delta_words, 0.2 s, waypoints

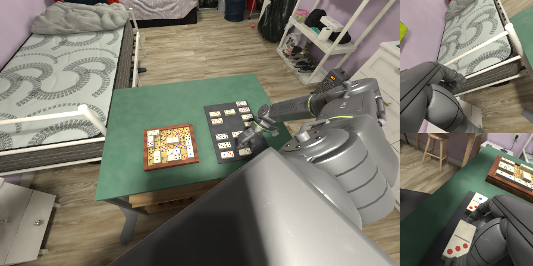R 215 669 333, 8 93 -37, -98 0 -20, 37, tips 13 5 104, 13 73 105, 6 37 60, -8 34 53, -18 33 48. L -516 282 36, 0 100 0, 57 0 -82, 81, tips 13 10 103, 18 -89 104, 3 -90 105, -11 -90 102, -24 -88 86. Base. Head -35 57. Camera 1417, 0 84 55, 100 0 0

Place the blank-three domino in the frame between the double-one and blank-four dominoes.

R left 20 up 40 close 14t500514500i501486500m500500495r499500498l501500497 L right 0 tipaway 0 B500500500
